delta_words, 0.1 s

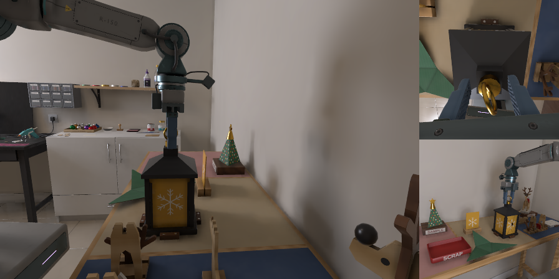R -90 112 520, -1 100 -1, 23 0 -97, 47. Camera 327, 1 20 98, 100 -3 0

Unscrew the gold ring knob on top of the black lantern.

R right 0 cw 16 tipright 1
